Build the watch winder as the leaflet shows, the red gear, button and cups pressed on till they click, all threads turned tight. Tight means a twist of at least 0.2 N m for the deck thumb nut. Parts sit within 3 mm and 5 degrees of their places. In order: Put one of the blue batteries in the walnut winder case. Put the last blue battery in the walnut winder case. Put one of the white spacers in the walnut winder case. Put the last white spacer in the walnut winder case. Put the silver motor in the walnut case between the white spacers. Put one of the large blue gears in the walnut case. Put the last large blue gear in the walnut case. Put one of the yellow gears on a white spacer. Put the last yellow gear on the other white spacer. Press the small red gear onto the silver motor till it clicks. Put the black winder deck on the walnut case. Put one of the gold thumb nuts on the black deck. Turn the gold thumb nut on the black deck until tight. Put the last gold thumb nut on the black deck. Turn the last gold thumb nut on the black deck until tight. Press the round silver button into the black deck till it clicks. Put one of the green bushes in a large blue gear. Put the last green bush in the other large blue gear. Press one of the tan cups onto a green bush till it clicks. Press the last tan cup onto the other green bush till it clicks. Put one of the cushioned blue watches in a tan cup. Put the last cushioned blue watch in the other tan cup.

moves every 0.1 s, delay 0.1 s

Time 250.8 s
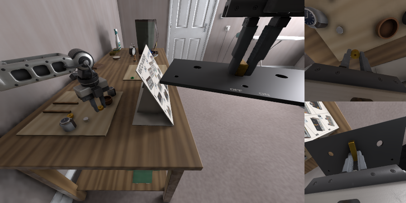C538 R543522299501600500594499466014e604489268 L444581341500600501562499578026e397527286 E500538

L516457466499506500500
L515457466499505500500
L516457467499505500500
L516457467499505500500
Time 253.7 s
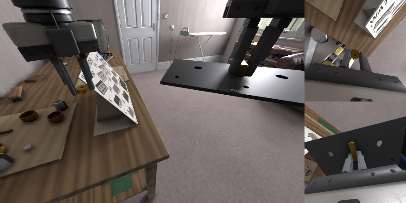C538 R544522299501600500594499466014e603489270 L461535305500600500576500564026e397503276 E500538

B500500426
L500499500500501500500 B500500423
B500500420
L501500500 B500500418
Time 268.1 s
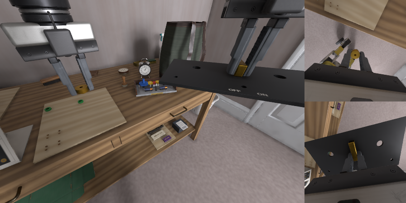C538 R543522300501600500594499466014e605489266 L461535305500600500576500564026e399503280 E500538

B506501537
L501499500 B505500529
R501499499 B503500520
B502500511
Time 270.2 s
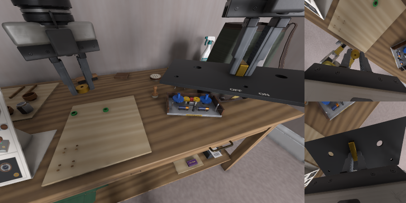C539 R543522299501600500594499466014e604489267 L461535305500600499576501564026e399503278 E500538

hold
hold
hold
hold
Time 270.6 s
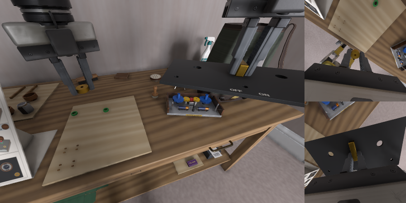C538 R543522299501600500594499466014e604489268 L461535305500600500576501564026e398503278 E500538

R500499501
R500503506500499500500
R499507513
R499514525500497500500
R499520536500496500500
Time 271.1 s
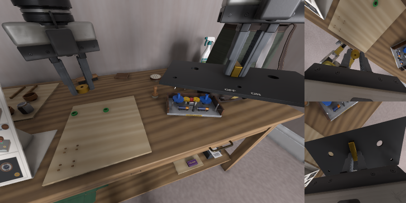C538 R543524303501600500595499468014e604490270 L461535305499600500576501564026e398503279 E500538

R499524542500496500500
R498524544500496500500e488509520
R498524544501495500500e486509520
R498524544501495500500e484511521
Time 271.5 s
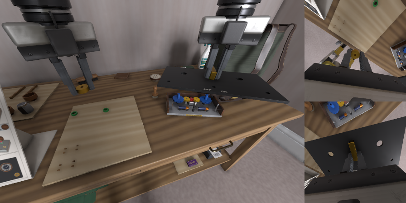C538 R543535321501600499597499474014e600494278 L461535305499600500576501564026e398503278 E500538

R499525545500495500500e482513522
R499525545500495500500e480514522
R498525544501495500500e479515522
R498524544501496500500e476516521
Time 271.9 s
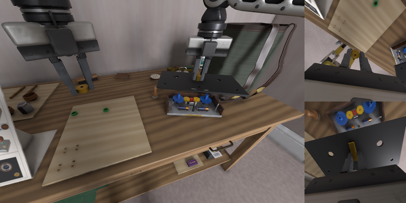C538 R542546340501600499598499481014e592499288 L461535305499600500576501564026e398503278 E500538

R498524545501496500500e472517521
R498524545501495500500e468519521
R498524544501495500500e463521521
R499525542501495500500e457523520
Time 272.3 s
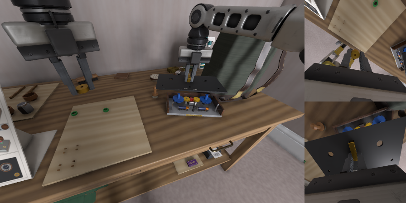C538 R541557359501600500599499488014e580507297 L461535305499600500576501564026e398503278 E500538

R499529535501496500500
R498531526
R499525515501499500500
R499515506
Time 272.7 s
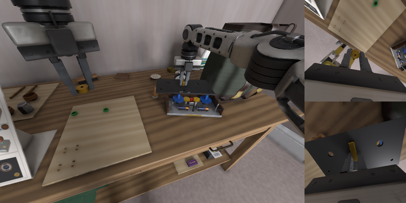C538 R541570373501600500600499493014e564518304 L461535305499600500576501564026e398503278 E500538

R499507501
R500504500500500500500
R500502500
hold
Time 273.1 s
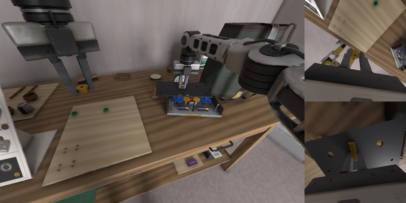C538 R541574374501600500600500493014e562522304 L461535305500600500576501564026e398503278 E500538

hold
R500499500
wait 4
R500498499
hold
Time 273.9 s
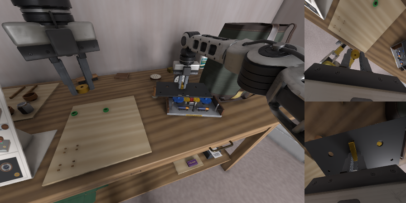C538 R541574374501600500600500493014e562522304 L461535305500600500576501564026e398503278 E500538

hold
R500499499
hold
hold
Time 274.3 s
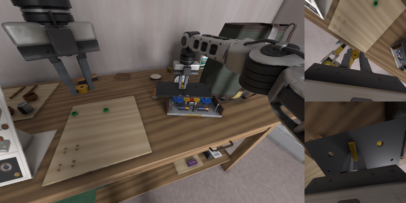C538 R541574373501600500600500493014e562522304 L461535305500600500576501564026e398503278 E500538

R505500495
R509502489
R513503485
R514503483
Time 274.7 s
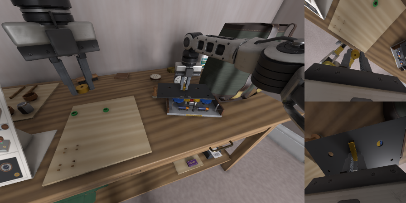C538 R543575370501600501600499493014e568521304 L461535305500600500576501564026e398503278 E500538

R516503483
R517503484e526494492
R515503491e517496493
R512501497
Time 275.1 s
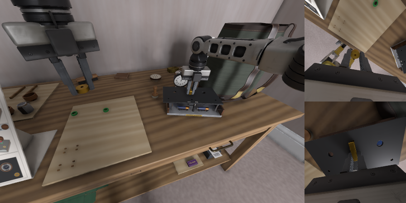C538 R550577364501600501600499493014e582518300 L461535305500600500576501564026e398503278 E500538

R510501501499500500500
R509501502
R507501503
R505500503
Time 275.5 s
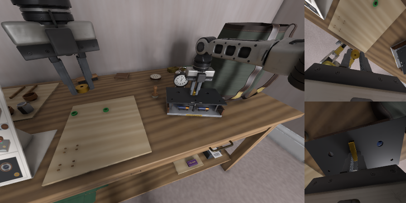C538 R554577364500600500600500493014e585519299 L461535305500600500576501564026e398503278 E500538

R504499502
R503499501
R502499501
hold
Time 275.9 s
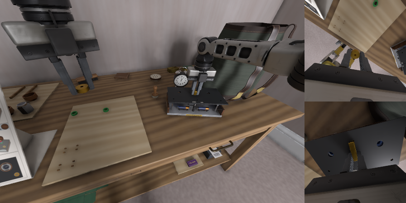C538 R556578365501600500600499493014e585519299 L461535305500600500576501564026e398503278 E500538

hold
R500499500
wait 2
R500502500
R500505500
R500507500
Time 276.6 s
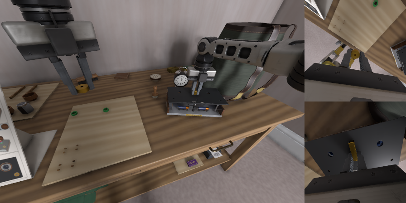C538 R556578365501600500600499493014e585519299 L461535305500600500576501564026e398503278 E500538

R500506500
R500504500
hold
hold
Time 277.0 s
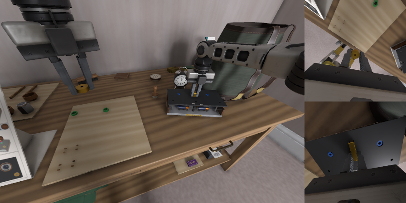C538 R556581365501600500600499493014e585521299 L461535305500600500576501564026e398503278 E500538

hold
R501502500
R501505500
R500507500
R500508500
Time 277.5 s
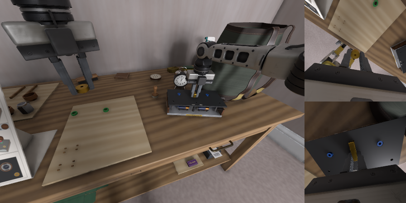C538 R556582365501600500600499493014e585521299 L461535305500600500576501564026e398503279 E500538

R500508500
R500508499
R500506499
hold
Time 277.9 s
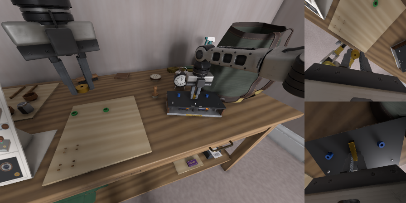C538 R556584366502600501600498493014e585522300 L461535305500600500576501564026e399503279 E500538

hold
R500505499
hold
hold
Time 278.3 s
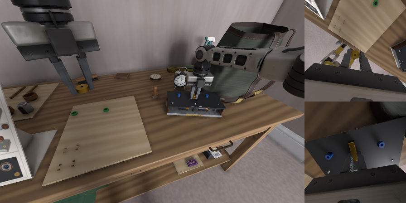C538 R556584366502600501600498493014e585522300 L461535305500600500576501564026e399503279 E500538

hold
hold
R500507499499500503500
R500509499
R500510499498500503500
